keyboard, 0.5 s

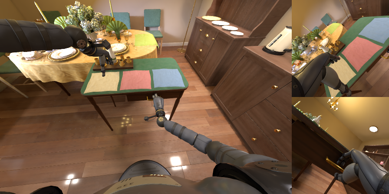R 71 629 502, -7 62 78, -6 -79 61, 29, tips 14 25 125, 24 68 126, 7 69 125, -10 40 66, -22 39 60. L -222 326 493, 0 100 0, -16 0 -99, 96, tips 15 12 123, 21 -106 124, 4 -106 125, -13 -107 122, -28 -104 102. Base. Head -6 50. Camera 1349, 0 77 64, 100 0 0

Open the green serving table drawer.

R> w2 i2 j1 x8 thumb 1 7 0 index 0 -6 0 middle 0 -5 0
